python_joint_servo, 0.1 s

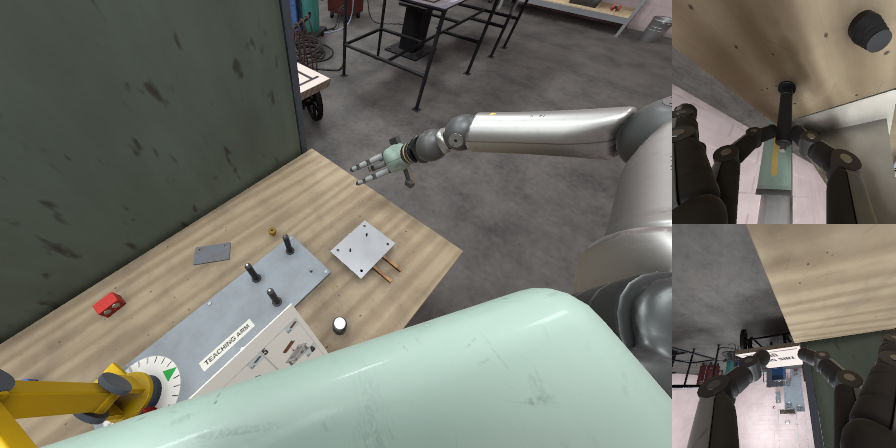R joints 94 61 -121 95 -21 -9 11, 678 -330 142, 63 24 -74, -34 94 2, 31, tips 0 -26 145, 23 102 129, 0 24 147, -23 102 129. L joints 45 128 -130 123 -26 19 -122, -64 414 70, -7 -49 -87, 99 -13 0, 12, tips 0 16 144, 23 -96 135, 0 -14 145, -23 -96 135. Torso joints 800. Base. Camera 120 -20 703, 54 -16 -83, -28 -96 0
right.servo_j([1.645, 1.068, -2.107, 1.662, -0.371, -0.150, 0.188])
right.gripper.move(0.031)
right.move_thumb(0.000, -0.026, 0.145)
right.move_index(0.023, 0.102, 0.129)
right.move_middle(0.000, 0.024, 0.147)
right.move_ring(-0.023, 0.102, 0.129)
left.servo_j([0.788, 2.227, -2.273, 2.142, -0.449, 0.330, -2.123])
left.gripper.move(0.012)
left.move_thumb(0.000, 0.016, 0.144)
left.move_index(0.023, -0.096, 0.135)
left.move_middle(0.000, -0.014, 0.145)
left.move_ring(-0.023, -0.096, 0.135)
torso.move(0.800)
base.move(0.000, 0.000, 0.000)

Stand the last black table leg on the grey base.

right.gripper.move(0.032)
right.move_thumb(0.000, -0.025, 0.145)
right.move_middle(0.000, 0.024, 0.146)
left.servo_j([0.780, 2.234, -2.264, 2.146, -0.453, 0.333, -2.124])
left.gripper.move(0.000)
left.move_thumb(0.000, 0.003, 0.139)
left.move_index(0.023, -0.089, 0.140)
left.move_middle(0.000, 0.004, 0.137)
left.move_ring(-0.023, -0.089, 0.140)
